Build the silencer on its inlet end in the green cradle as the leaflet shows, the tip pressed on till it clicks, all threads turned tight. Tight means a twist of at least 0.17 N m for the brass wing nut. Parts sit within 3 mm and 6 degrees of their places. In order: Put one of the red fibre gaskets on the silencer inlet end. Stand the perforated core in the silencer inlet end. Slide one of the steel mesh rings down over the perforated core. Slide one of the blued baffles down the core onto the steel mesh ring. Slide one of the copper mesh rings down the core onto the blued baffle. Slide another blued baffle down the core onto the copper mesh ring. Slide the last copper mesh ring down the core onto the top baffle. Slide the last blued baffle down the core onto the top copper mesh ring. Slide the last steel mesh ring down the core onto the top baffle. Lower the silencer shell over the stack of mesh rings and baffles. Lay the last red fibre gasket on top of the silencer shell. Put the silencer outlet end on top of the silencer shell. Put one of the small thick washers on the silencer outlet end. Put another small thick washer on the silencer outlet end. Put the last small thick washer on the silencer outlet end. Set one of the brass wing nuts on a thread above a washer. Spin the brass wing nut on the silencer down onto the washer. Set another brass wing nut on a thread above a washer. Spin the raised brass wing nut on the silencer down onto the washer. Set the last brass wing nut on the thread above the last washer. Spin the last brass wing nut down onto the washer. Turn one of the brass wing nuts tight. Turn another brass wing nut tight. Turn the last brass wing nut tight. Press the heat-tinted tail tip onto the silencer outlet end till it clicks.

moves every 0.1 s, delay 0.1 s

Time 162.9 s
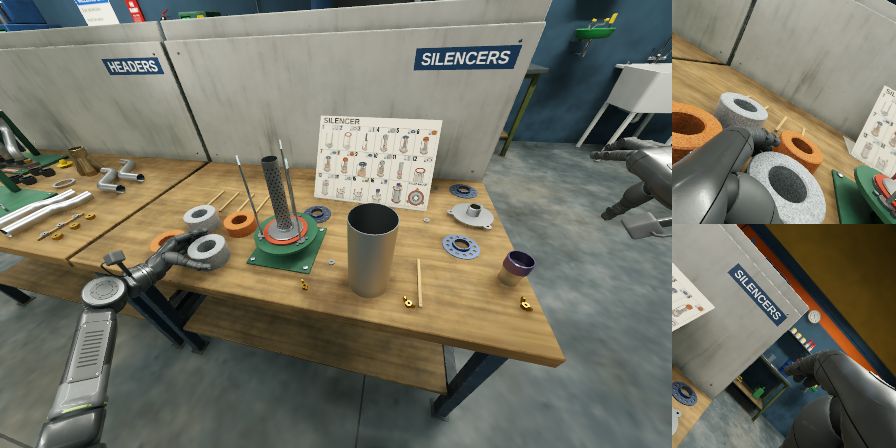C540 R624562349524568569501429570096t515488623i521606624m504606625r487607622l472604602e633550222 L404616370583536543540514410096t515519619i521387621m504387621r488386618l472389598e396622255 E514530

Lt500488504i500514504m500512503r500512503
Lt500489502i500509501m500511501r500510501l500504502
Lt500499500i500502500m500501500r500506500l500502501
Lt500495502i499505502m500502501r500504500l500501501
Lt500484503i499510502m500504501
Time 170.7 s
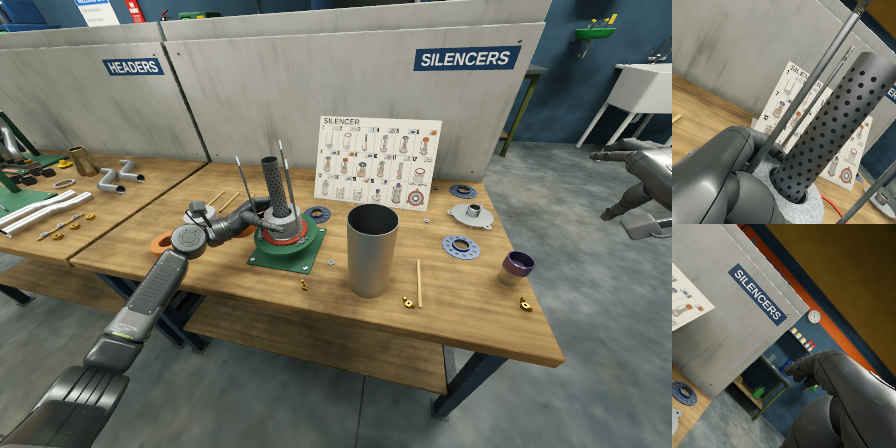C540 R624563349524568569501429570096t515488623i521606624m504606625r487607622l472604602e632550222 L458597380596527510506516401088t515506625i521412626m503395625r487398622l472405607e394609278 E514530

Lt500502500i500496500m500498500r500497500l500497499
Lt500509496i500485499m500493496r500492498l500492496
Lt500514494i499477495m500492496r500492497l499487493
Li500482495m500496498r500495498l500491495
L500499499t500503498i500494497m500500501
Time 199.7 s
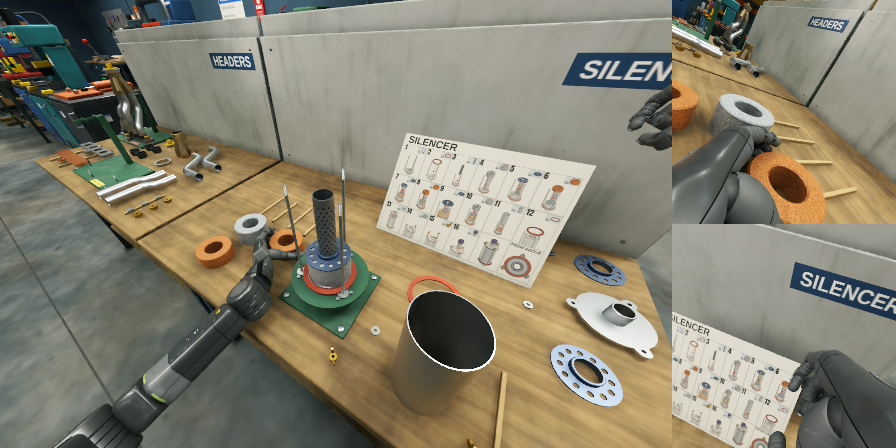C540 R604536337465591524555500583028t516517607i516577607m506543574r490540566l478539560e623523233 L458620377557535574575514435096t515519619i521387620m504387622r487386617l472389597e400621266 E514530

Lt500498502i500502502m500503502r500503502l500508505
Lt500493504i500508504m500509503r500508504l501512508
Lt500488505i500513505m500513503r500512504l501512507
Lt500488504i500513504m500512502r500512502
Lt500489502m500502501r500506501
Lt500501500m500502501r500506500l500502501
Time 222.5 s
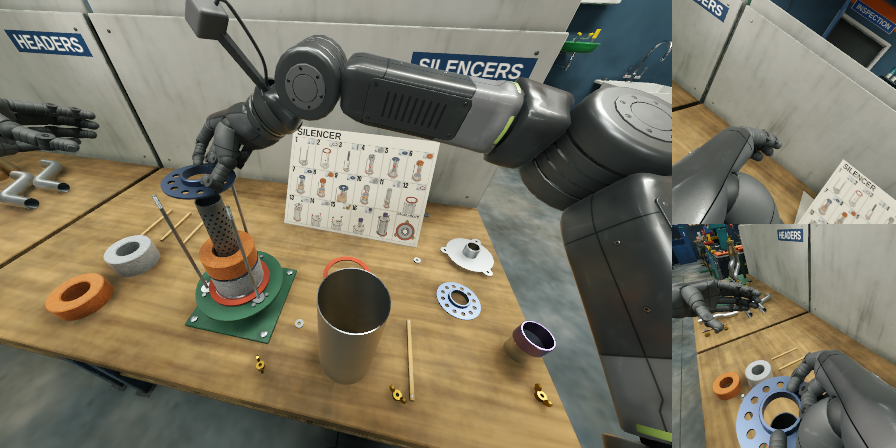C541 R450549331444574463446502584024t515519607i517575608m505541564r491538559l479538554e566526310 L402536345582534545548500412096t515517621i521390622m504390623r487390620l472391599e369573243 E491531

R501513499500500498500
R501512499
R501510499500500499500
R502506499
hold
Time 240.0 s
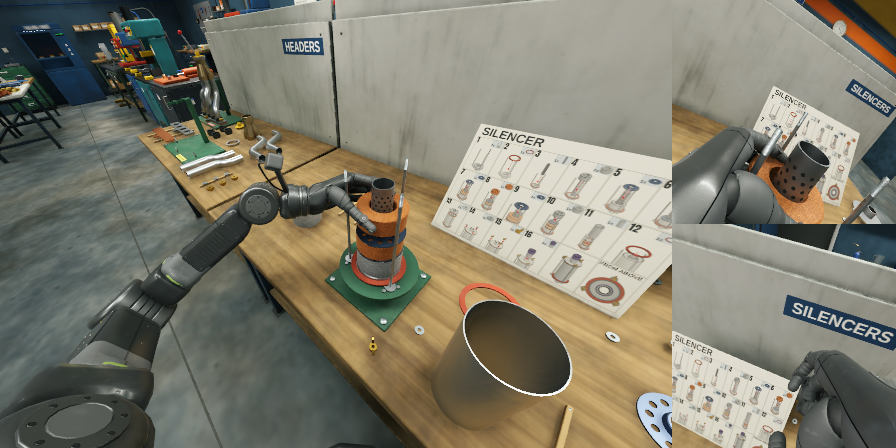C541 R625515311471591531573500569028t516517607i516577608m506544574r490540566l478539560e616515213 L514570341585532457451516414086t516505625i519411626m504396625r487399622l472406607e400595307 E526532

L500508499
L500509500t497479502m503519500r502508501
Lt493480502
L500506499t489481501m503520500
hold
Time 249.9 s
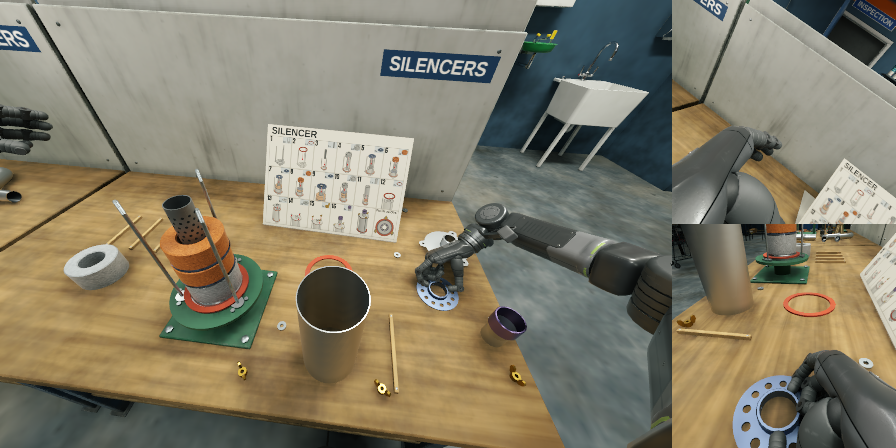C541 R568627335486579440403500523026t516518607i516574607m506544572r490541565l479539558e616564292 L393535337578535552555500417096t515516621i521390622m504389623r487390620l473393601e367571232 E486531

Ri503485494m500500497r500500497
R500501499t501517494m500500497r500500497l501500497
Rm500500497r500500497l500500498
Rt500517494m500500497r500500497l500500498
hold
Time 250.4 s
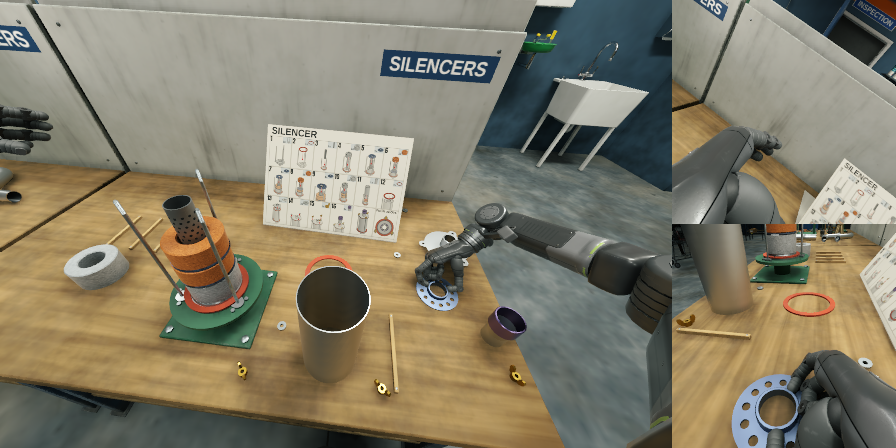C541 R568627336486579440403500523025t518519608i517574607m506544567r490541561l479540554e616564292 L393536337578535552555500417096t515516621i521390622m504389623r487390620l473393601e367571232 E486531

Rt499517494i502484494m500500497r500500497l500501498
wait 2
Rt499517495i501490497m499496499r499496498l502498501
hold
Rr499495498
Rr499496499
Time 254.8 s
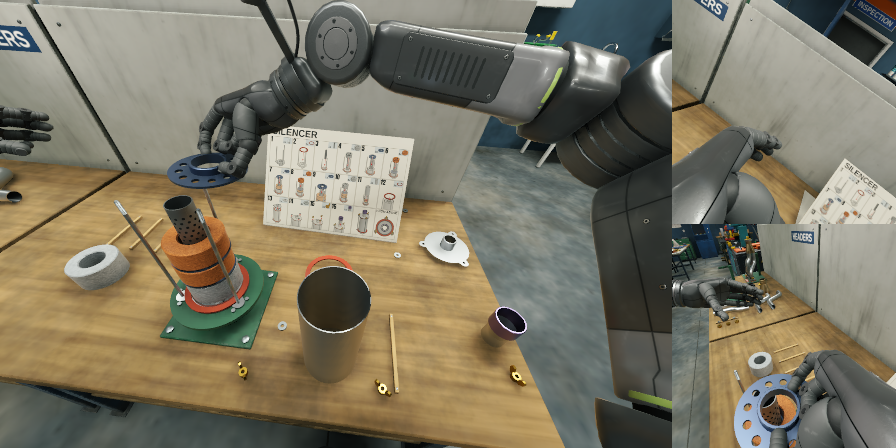C541 R456543328452575454431500573022t515520608i517576608m505540564r490537559l479538554e571516309 L393536337578535552555500417096t515516621i521390622m504389623r487390620l473393601e367571231 E486531

R470507497500505501500
R480504498500504501500
R491501499
hold
hold
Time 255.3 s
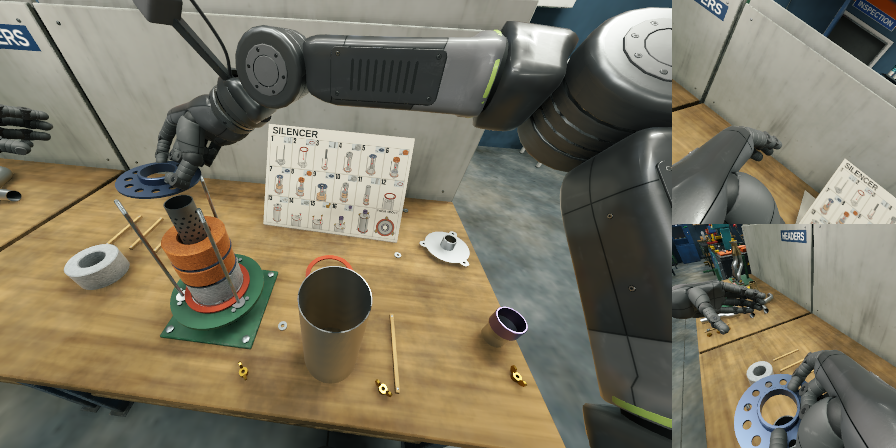C541 R441546326448574458438500578022t515520608i517576608m505540564r490537559l479538554e559512308 L393536337578535552555500417096t515516621i521390622m504389623r487390620l473393601e368571231 E486531

hold
hold
hold
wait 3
R504505499500500499500
R505511500
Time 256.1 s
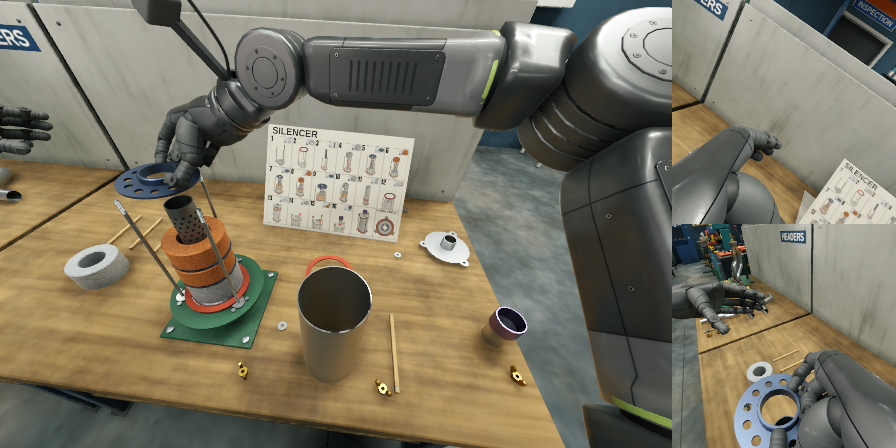C541 R441546326447574458438500578022t515520608i517576608m505540564r490537559l479538554e558512308 L393536337578535552555500417096t515516621i521390622m504389623r487390620l473393601e368571231 E486531

R506515500499500498500
R505515500
R504513499500501499500
R503510499500501499500
R502504499
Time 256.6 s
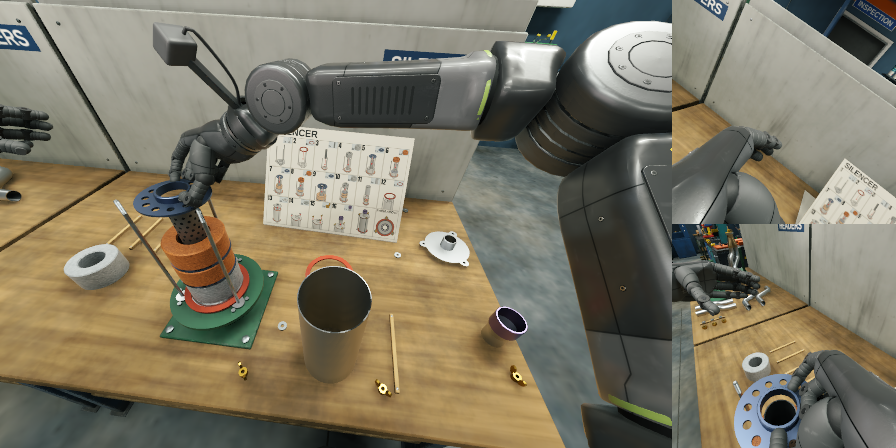C541 R443554327449575458438502579022t515520608i517576608m505540564r490537559l479538554e559514309 L393536337578535552555500417096t515516621i521390622m504389623r487390620l473393601e368571231 E486531

hold
hold
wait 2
R501500499
R501502499501499501500
R501503499
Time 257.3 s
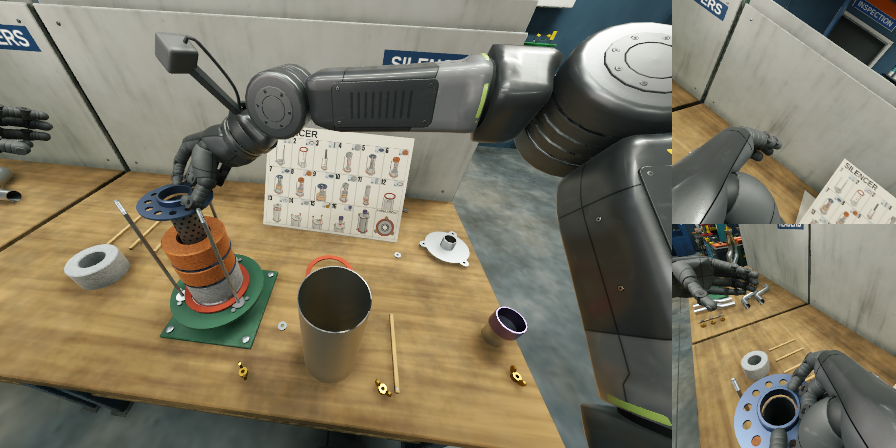C541 R442556327450575458438502578022t515520608i517576608m505540564r490537559l479538554e559514309 L393536337578535552555500417096t515516621i521390622m504389623r487390620l473393601e368571231 E486531

R502503500e498501501
R502503500500500500500e498498499
R501502499e498500500
R501503498
R501503499
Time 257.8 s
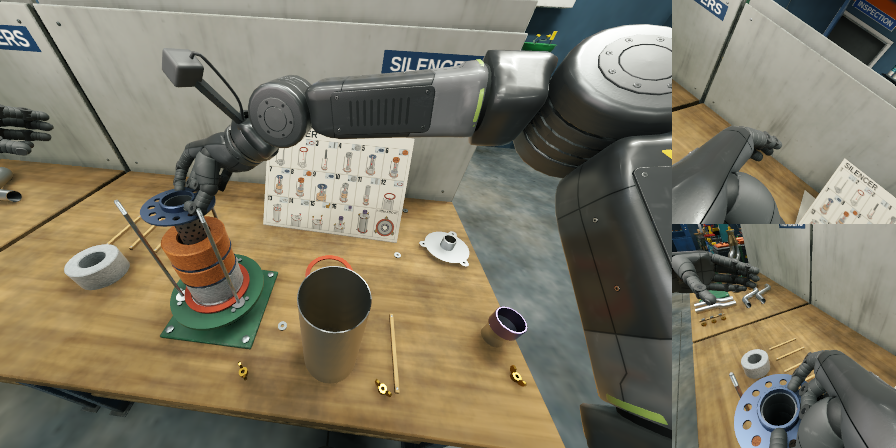C541 R442558327450575458438502578022t515520608i517576608m505540564r490537559l479538554e559514309 L393536337578535552555500417096t515516621i521390622m504389623r487390620l473393601e368571231 E486531

hold
hold
hold
R502506499
R502514498
R502520498
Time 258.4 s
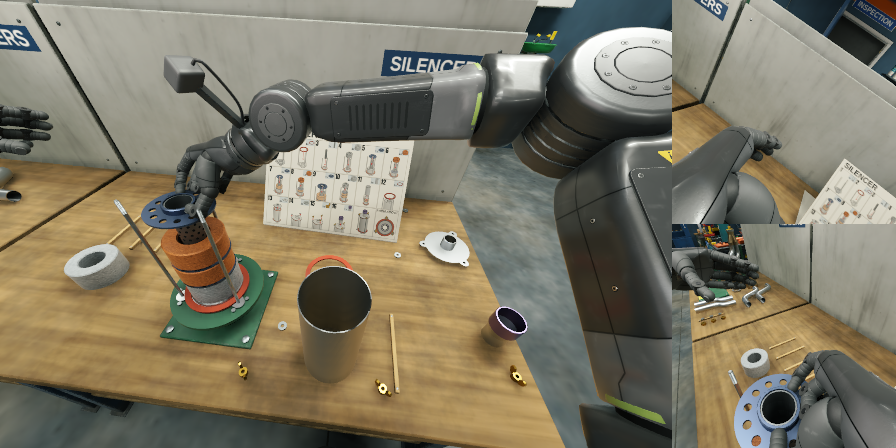C541 R442560327450575458438502578022t515520608i517576608m505540564r490537559l479538554e559515310 L393536337578535552555500417096t515516621i521390622m504389623r487390620l473393601e368571231 E486531

R501520499
R501520499
R501516498
R501511498
R502507499
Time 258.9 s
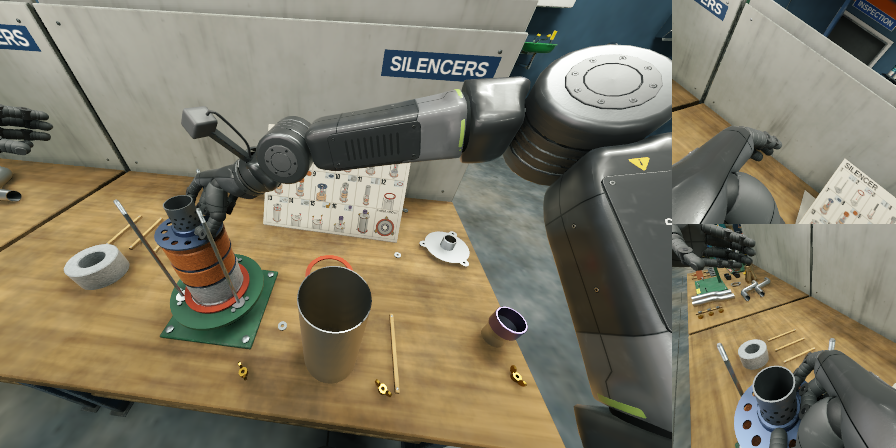C541 R442570326450575458438502578022t515520608i517576608m505540564r490537559l479538554e558518311 L393536337578535552555500417096t515516621i521390622m504389623r487390620l473393601e368571231 E486531

R502503499
hold
hold
R502499500t501508498i501494499l500499500
R502498500t500499500i500499500l500500501
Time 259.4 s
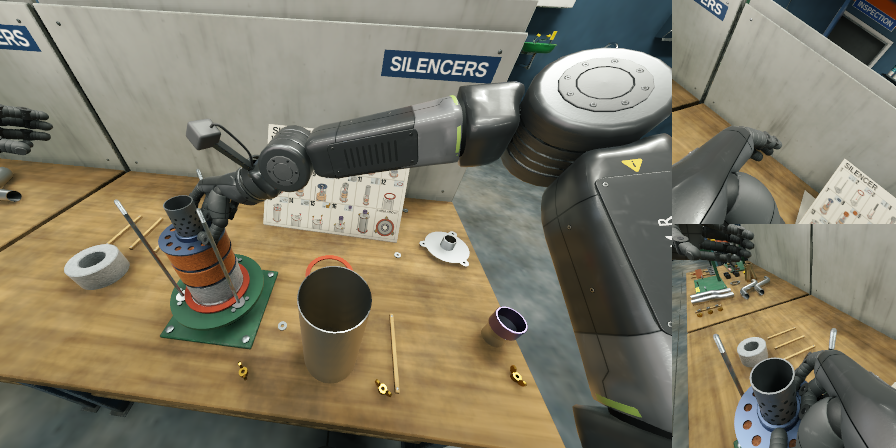C541 R443573326450576458438502578022t515521608i517576608m505540564r490537559l479538554e558518311 L393536337578535552555500417096t515516621i521390622m504389623r487390620l473393601e368571231 E486531

R503498500t499499500i500501500l500501500e499498499
R502498500t499498500i500502499l500501500
Rt500498500
Ri500501500
Rt501499500m500501504r500500502l501500502
Rt501499499i500499500m501502507r500501505 E508500
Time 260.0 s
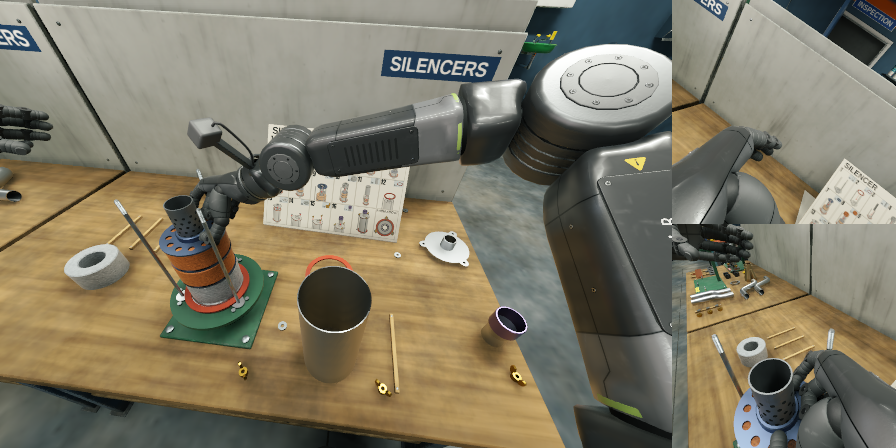C541 R443572327450575458438502578026t515518608i517578608m505540564r490537559l478539555e558517311 L393536337578535552555500417096t515516621i521390622m504389623r487390620l473393601e368571231 E486531

Rt501499499m501502507r500501504 E532501
Rl500500502 E565501
Rm500501502r500501501 E595501
Rr500501501 E611501
Rr500501501 E609501
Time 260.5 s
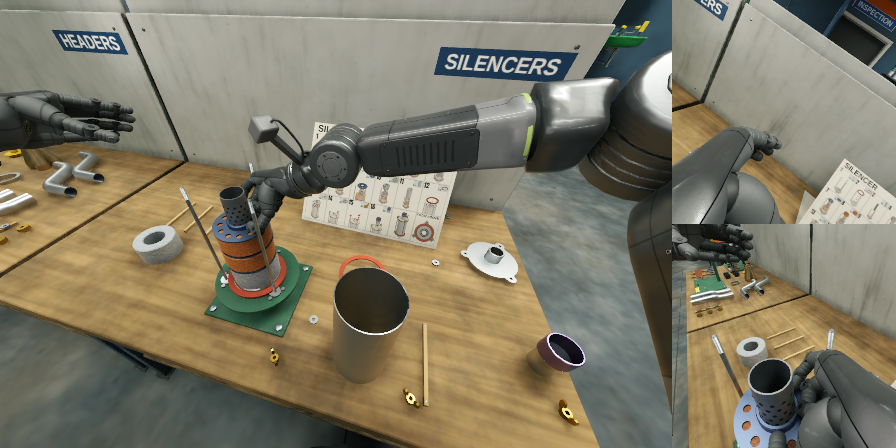C542 R471572338440575473461502592027t516517607i517577608m506542572r490538563l478539558e577517292 L426535362589535529531500405096t515516621i521390622m504389623r487390620l473393601e373570267 E502532

Rr500501501 E586501
hold
hold
hold
hold
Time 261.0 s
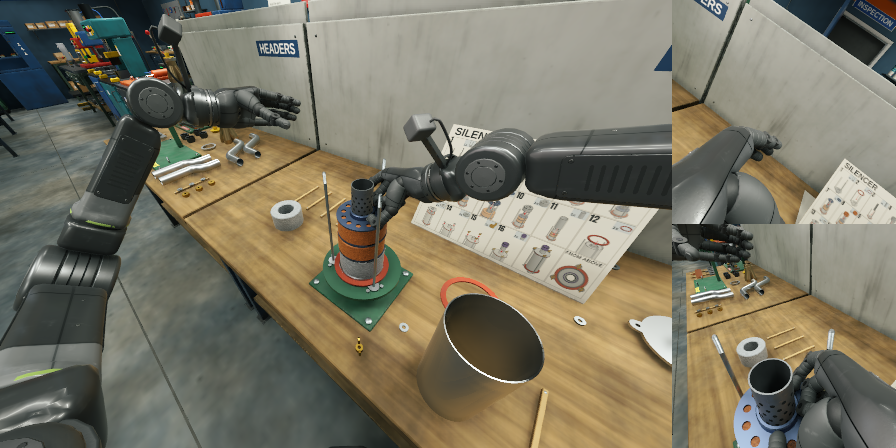C541 R510572341435575496496502600028t516517607i517577608m506543572r490539564l478539558e594517261 L476536379593535496496500400096t515516621i521390622m504389623r487390620l473393601e393570308 E522532

hold
hold
hold
R501490498 L499505501501500503500t500503498i501497498m500498499r500497498l499496497
R501480498 L497513504501500507500m500497499
R500468499 L494521507501501512500m500498498
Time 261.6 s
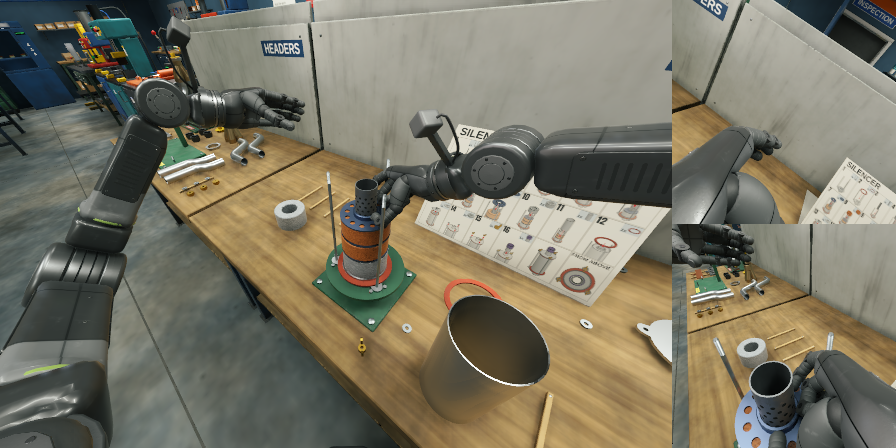C541 R511568341435575496496502600027t516517607i517577608m506543572r490539564l478539558e594517260 L476538380592540496495500400096t515518620i521388621m504388622r487387618l472392600e393571309 E523532

R500461499 L492527509501501515500i500499499m500499499l499496497
R501457498l501500501 L491532510501500517500
R501455498m500501501r500500501e496488494 L491536512501500519500
R502454498500501500500t500499500 L491536513501500520500l500498498
R506455498500502501500m500501502r500501501 L491537513501500521500
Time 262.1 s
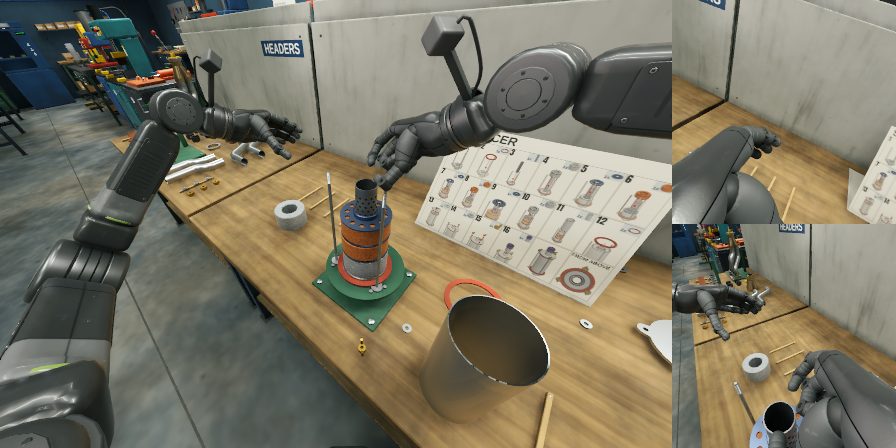C541 R511547341435576496497502600028t516517607i517577608m506543573r490539565l479539559e593511256 L470557386575566496494500400096t515519619i521387620m504387621r487387618l472390599e395570310 E523532

R522466494501504503500i499500500 L491537512502500520500
R540477490502507505500e525498474 L492538512502501520500l499497498
R551485487502510506500e531501467 L492537512501501520500
R553487487503510507500e530503465 L492536512501500520500
R552489487503510507500 L491538513502500520500l500500499
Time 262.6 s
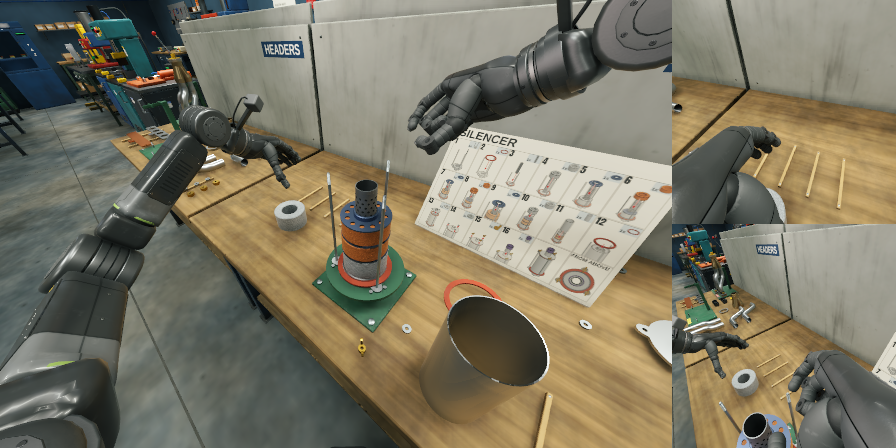C541 R530535337429569508510499599029t516516607i516577608m506544574r490540566l479539559e605510242 L464579394547588497493500400096t515519619i521387620m504387621r487387618l472388597e398571313 E523532

R551489487503510507500 L491538513502500520500l500501500
R551489487502510506500 L490538513501500520500
R552489487502510506500e521511467 L492537512501501519500
R553488487502511506500e518511467 L493535511502501518500l500500501
R552488486503511506500e517513468 L494531509502500516500e510503506
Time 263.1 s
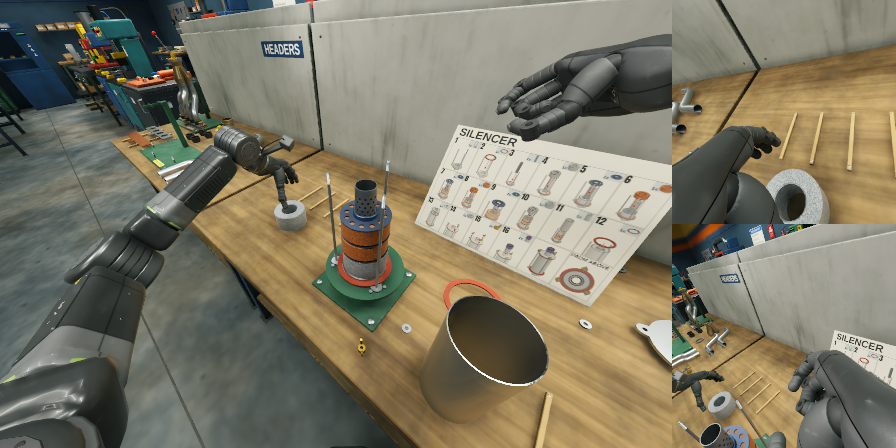C541 R557529332424560525529497596029t516516607i516577608m506544574r490540566l479539559e617516224 L458599401514599499492500400096t515519619i521387620m504387621r487387618l472389597e404574316 E523532

R552489487503510506500e515515470 L494524507501500513500
R552488487503510507500e513515472 L496515505501500509500
R551489487502510507500e511515475 L498508502501500505500
R551489487502510506500e509515477
R551488487503510506500e507513478 L500499499
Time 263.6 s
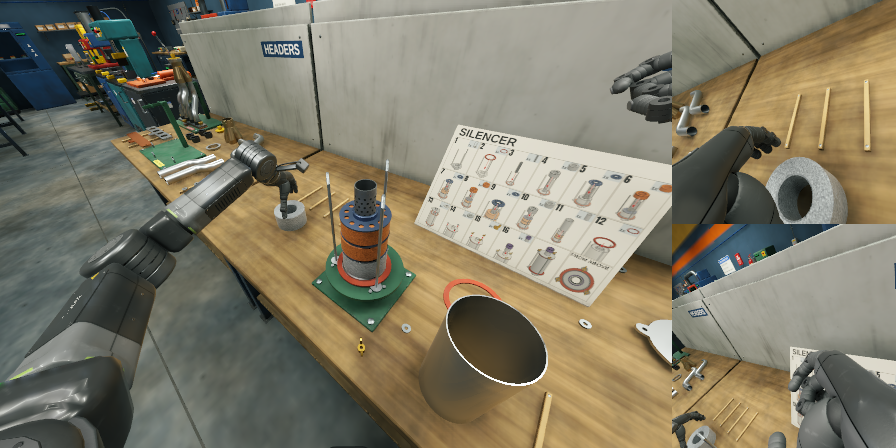C541 R584523326424549542547497588029t516516607i516577608m506544574r490540566l479539559e623524209 L456607404500600500492500400096t515519619i521387620m504387621r487387618l472390598e406574318 E523532

R551489487503511506500e506513480
R550488488503511506500
R550489488502510506500
R546489489502509506500
R539491490502508505500
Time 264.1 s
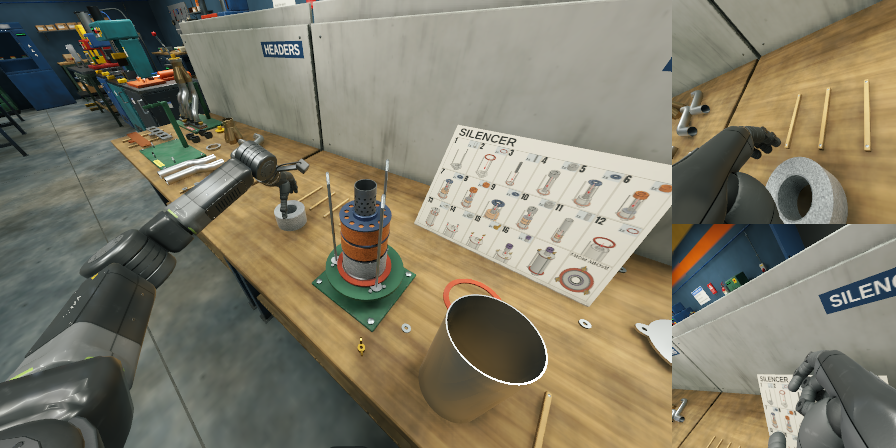C541 R610518320428539558562499578029t516516607i516577608m506544574r490540566l479539559e626531201 L456607404500600500492500400096t515519619i521387620m504387621r487387618l472390598e406574318 E523532

R530493492502507504500
R521495494501505503500e500501495
R510496497
R503497498
hold
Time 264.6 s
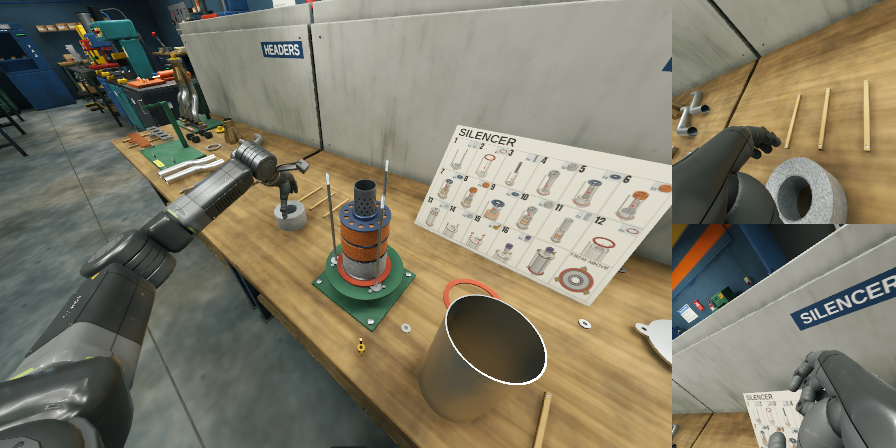C541 R620515318431534564568501573029t516516607i516577608m506544574r490540566l479539559e626532198 L456607404500600500492500400096t515519619i521387620m504387621r487387618l472390598e406574318 E523532

hold
hold
R499499499
R498499500
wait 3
L499505499
L499511499
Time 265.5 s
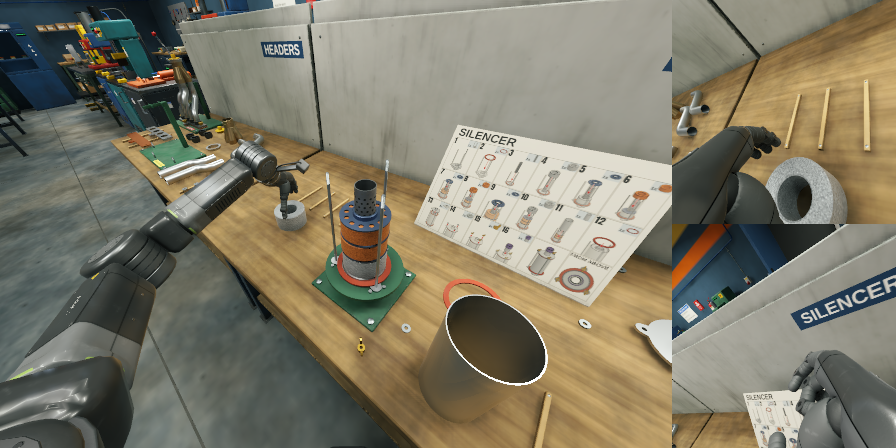C541 R619516319431535564568501573029t516516607i516577608m506544574r490540566l479539559e626532198 L456607404500600500492500400096t515519619i521387620m504387621r487387618l472390598e406575318 E523532

L499517499
L499518499
L499516499
L500512499
L500507500
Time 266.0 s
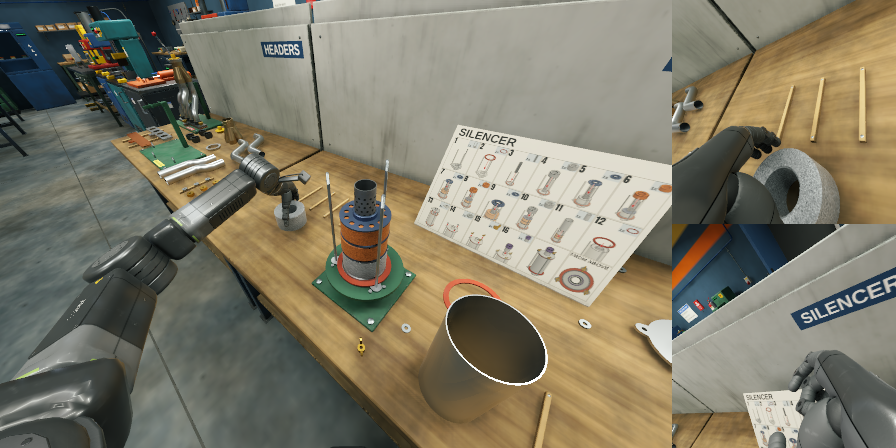C541 R619516319431535563568501573029t516516607i516577608m506544574r490540566l479539559e626532198 L456615404500600500492500400096t515519619i521387620m504387621r487387618l472390598e406577317 E523532

hold
hold
hold
Lt500494503i500505503m500505503r501505503l500509506
Lt500489505i500510505m500511504r501510504l500513508
Lt500488504i500512504m500512503r500511503
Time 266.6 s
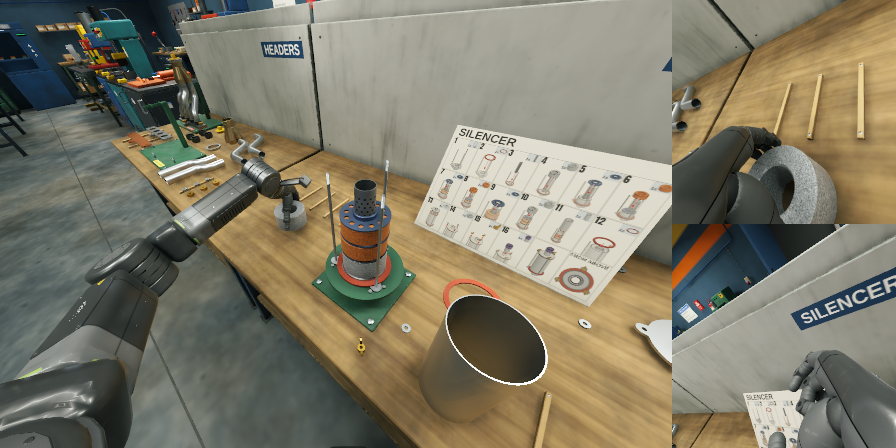C541 R619516319431535564568501573029t516516607i516577608m506544574r490540566l479539559e626532198 L456618404500600500492500400096t515514622i521392623m504392624r488392620l472397603e406578316 E523532

Lt500490502i500512502m500511501r500510501l500503502
Lt500502499i500497499l500502501
Li500503501m500501500r500506500l500503501
Lt500494502i499508502m500502501r500505500
Lt500481504i499516503m500505501
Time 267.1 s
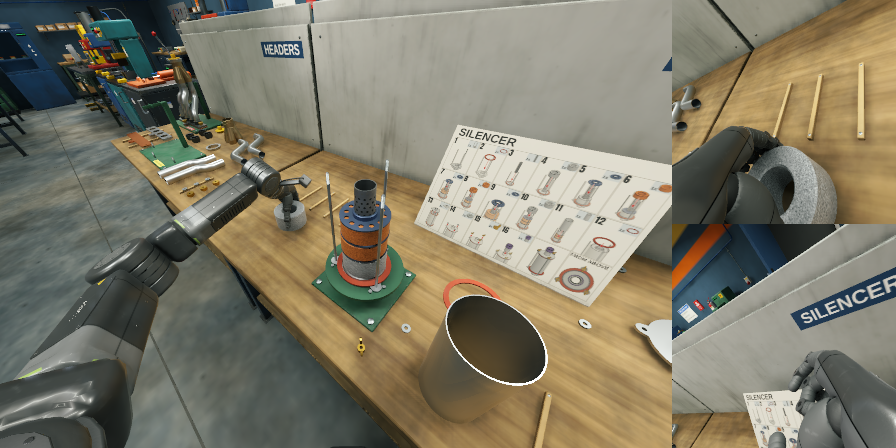C541 R619516319431535563568501573029t516516607i516577608m506544574r490540566l479539559e626532198 L456618404500600500492500400096t515512623i521400625m504400625r488403621l472405607e406578316 E523532

Lt500474503i499515502m500507500r500505501
Lt500475503m500507500r500506501
Lt500473504i499519500m500512499l500503502
Lm500513500l500504502
Lm500512500
Lt499472504i499516501m501511500
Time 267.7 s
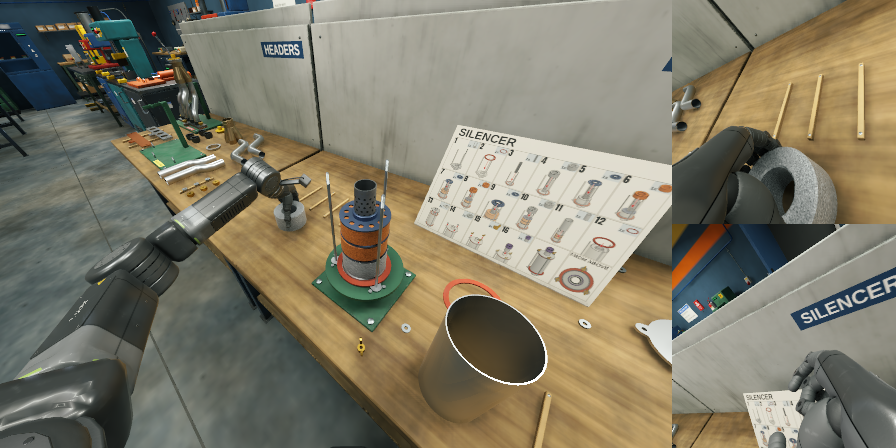C541 R619516319431535564568501573029t516516607i516577608m506544574r490540566l479539559e626532198 L456617404500600500492500400092t516510624i521404625m503402625r487404622l472408608e406578317 E523532

hold
L500498499
L500491499
L500481499
R499498498 L499467499
L499457499
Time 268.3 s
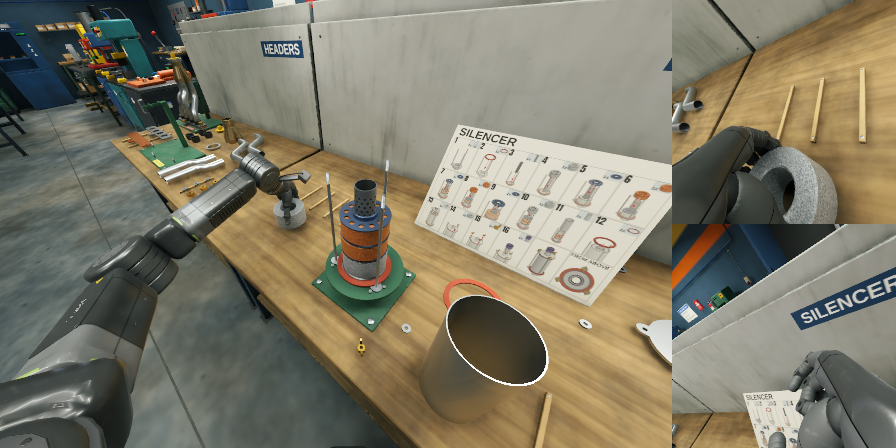C541 R619516319431535563568501573029t516516607i516577608m506544574r490540566l479539559e626532198 L456613404500600500492500400092t516509624i521403625m504402625r487404622l472409609e406577317 E523532

L500449499
L500446499
L500446499t498472504r502505500
L500447499e510476509
L500450499e510476508
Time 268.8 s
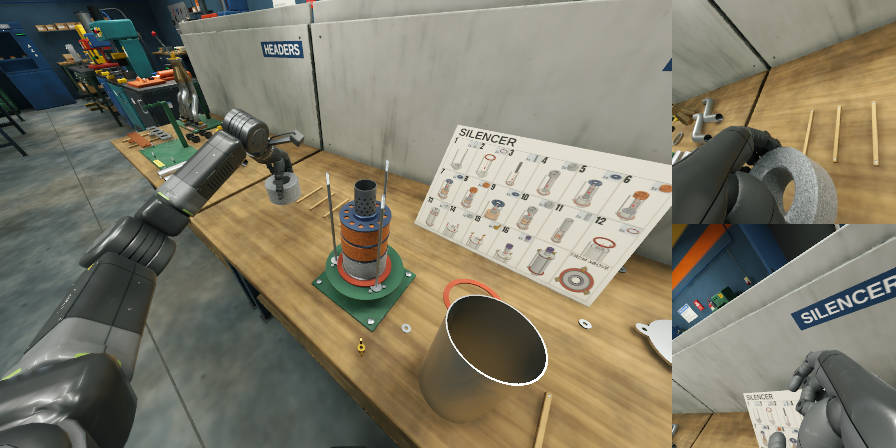C541 R619516319431535564568501573029t516516607i516577608m506544574r490540566l479539559e626532198 L456585404500600500492500400092t515510624i521403625m504402625r487404621l472409609e409566321 E523532

L500457499e510479507
L500467499
L500475499
L499487499
hold
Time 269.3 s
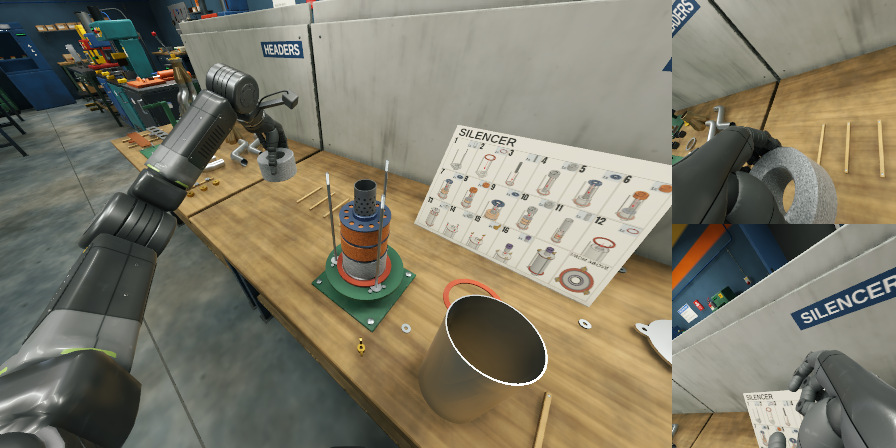C541 R619516319431535564568501573029t516516607i516577608m506544574r490540566l479539559e626532198 L456570404500600500492500400093t515510624i521403625m504402625r488404621l472409609e412559323 E523532

L499498499
hold
Lt498472504
B496499500
L500498499 B485497500
B470495500
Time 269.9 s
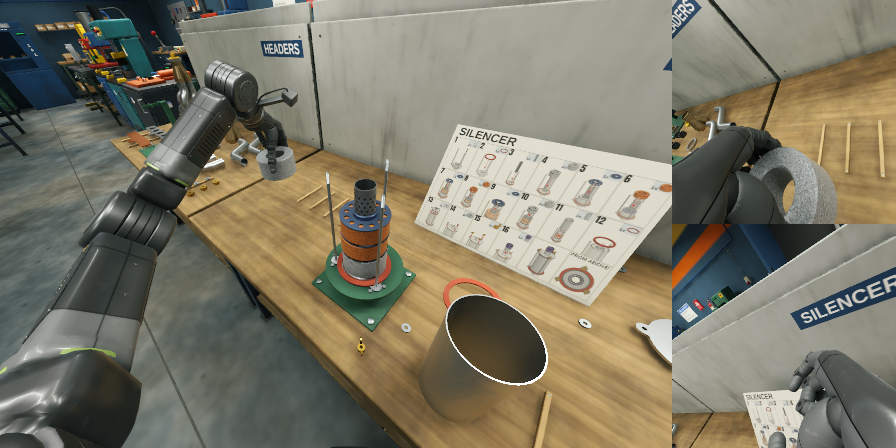C541 R619516318431535563568501573029t516516607i516577608m506544574r490540566l479539559e626532198 L456570404500600500492500400093t515510624i521403625m504402625r488404621l472409609e413558323 E523532

B456493500
B448491499
B446490499
B449491500
B458493500
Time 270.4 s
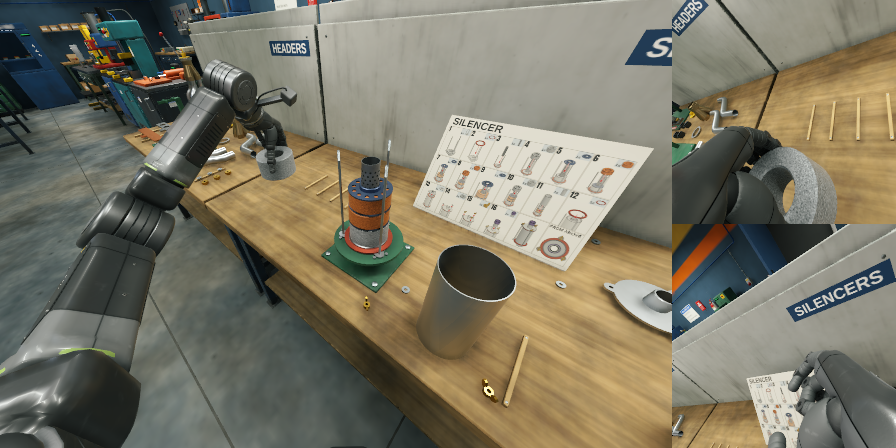C541 R619515318431534564568500573029t516516607i516577608m506544574r490540566l479539559e626532199 L456569404500600501492501400093t515510624i521403625m504402625r488403621l472409609e413559324 E523532

Lt499473504r500506501 B470495500
B486497500
hold
hold
hold
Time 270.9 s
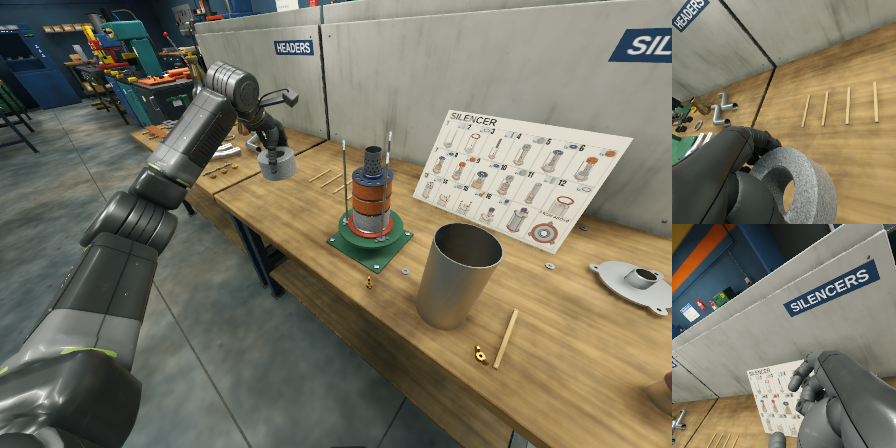C541 R620516319431535564568501573029t516516607i516577608m506544574r490540566l479539559e626532198 L456570404500600500492500400092t515510624i521403625m504402625r487404622l472409609e413559323 E523532

hold
hold
hold
hold
hold
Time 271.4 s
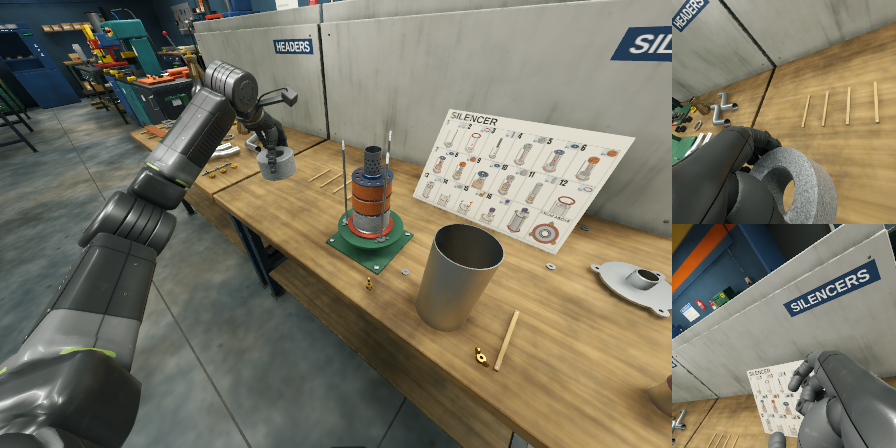C541 R619515318431535564568501573029t516516607i516577608m506544574r490540566l479539559e626532198 L456570404500600500492500400092t515510624i521403625m504402625r487404622l472409609e413559323 E523532

hold
hold
L505491496
L511484494500501500500t500474504i498517501r501505500
L520476491
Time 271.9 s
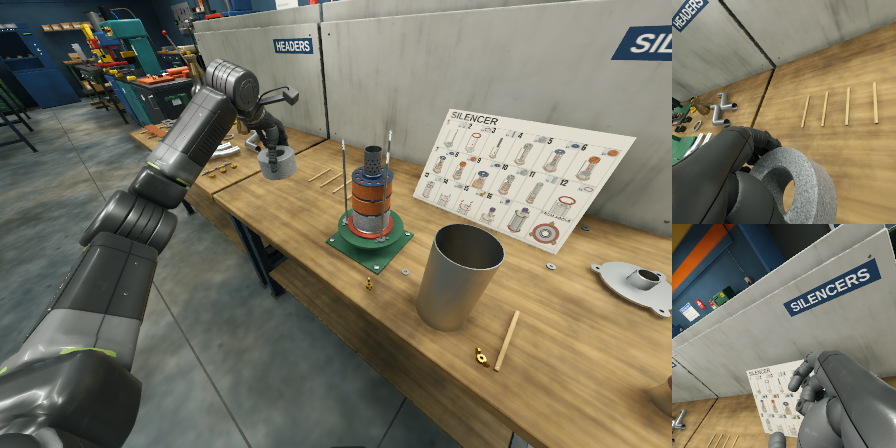C541 R619515318431535564568501573029t516516607i516577608m506544574r490540566l479539559e626532198 L458568403500600500491500400092t515510624i521403625m504402625r487404622l472409609e414558324 E523532

L525471489500502500500
L530466486
L532461485500502500500
L533460485500502500500
L534460485500502500500
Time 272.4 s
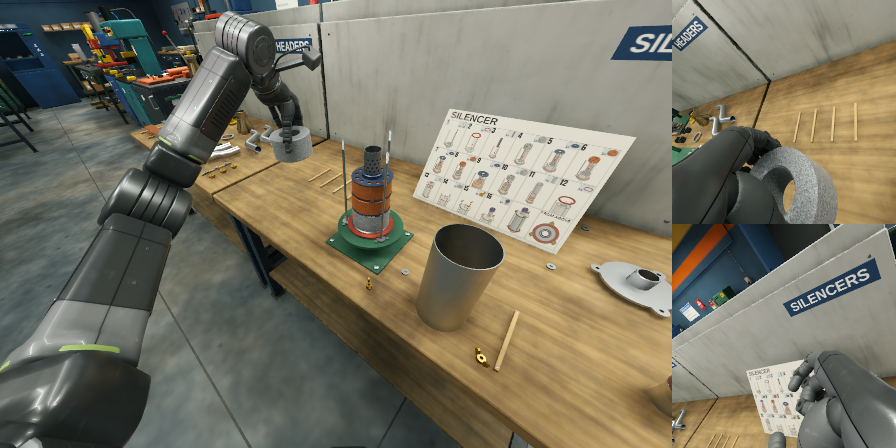C541 R619516318431535564568501573029t516516607i516577608m506544574r490540566l479539559e626532198 L473551397501600500488500401092t516510624i521403625m504402625r487404621l472409609e425549327 E523532

L534461485500502500500
L534461485500503500500
L533461485t498475504
L534461485500502500500
L535464484501503500500e533470493
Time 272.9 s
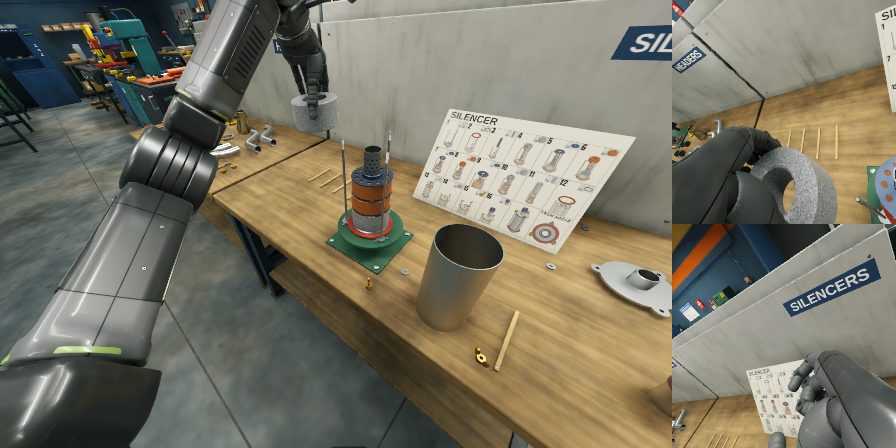C541 R619516318431535564568501573029t516516607i516577608m506544574r490540566l479539559e626532198 L490533390500600500484500401093t515510624i521403625m504402625r487404621l472409609e439538327 E523532

L538471483501503500500e532474492
L539490482500502500500e527489495
Re500501502 L540509483500503500500e521504500
L534522486
L526523489500502500500
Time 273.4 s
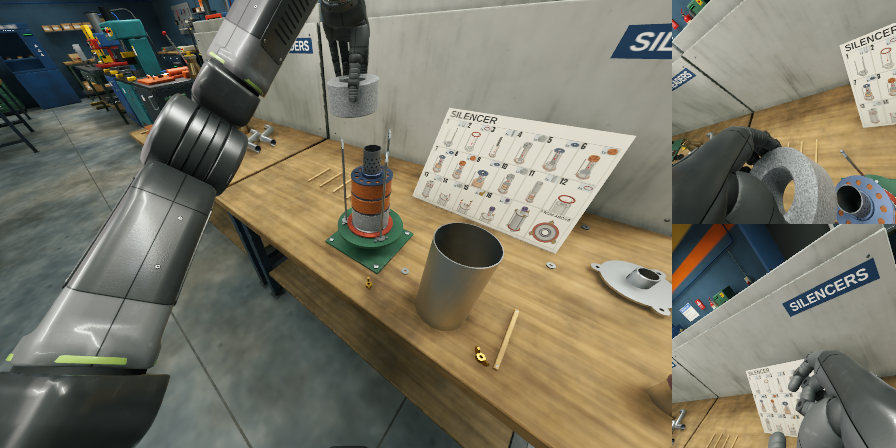C541 R619515318431534564568501573029t516516607i516577608m506544574r490540566l479539559e625532198 L510528382500600500479500402093t515510624i521403625m504402625r487404621l472409609e453529325 E523532

L517520491
L512514493
L506506495
hold
hold
